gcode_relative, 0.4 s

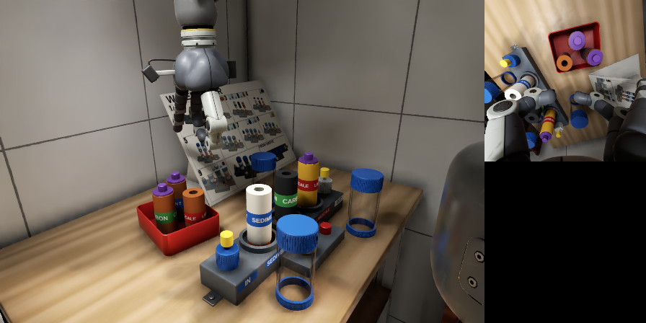R 603 204 913, -1 -1 -100, 100 8 -1, 29, tips 0 -28 158, 30 125 157, 0 25 160, -30 125 157. Camera 41 310 1081, 90 -28 -34, -31 -95 -3

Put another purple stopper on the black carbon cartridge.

G91 G1 X12.8 Y76.0 Z-41.8 A0.1 B0.0 C11.0 S29.5
